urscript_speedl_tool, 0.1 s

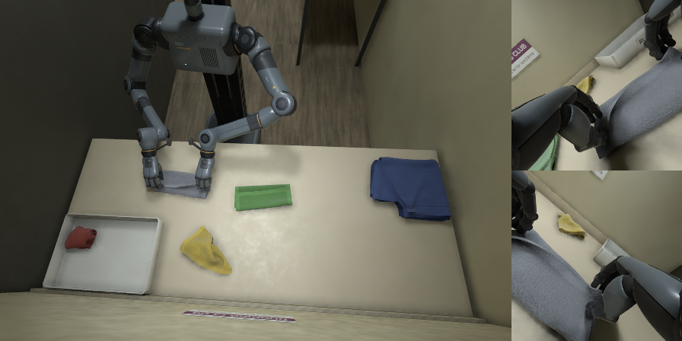R -489 1158 435, 2 97 -26, 2 -26 -97, 26, tips 17 25 124, 25 68 125, 6 68 124, -14 68 121. L -283 1161 431, -5 97 -25, 18 25 95, 26, tips 17 -26 124, 25 -68 125, 6 -68 125, -14 -68 121. Base. Camera 1196, -3 92 39, 100 4 0

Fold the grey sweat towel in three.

speedl(in_tool([-0.007, 0.060, 0.020, 0.05, 0.00, 0.00]), a=5) # right
rq_move(185) # right
set_thumb([0.000, 0.000, 0.000]) # right
set_index([0.000, 0.000, 0.000]) # right
set_middle([0.000, 0.000, 0.000]) # right
set_ring([0.000, 0.000, 0.000]) # right
speedl(in_tool([-0.004, -0.065, 0.022, -0.03, -0.01, 0.01]), a=5) # left
rq_move(184) # left
set_thumb([-0.003, 0.009, 0.001]) # left
set_index([0.000, 0.000, 0.000]) # left
set_middle([0.000, 0.000, 0.000]) # left
set_ring([0.000, 0.000, 0.000]) # left
set_base([0.000, 0.000, 0.00])
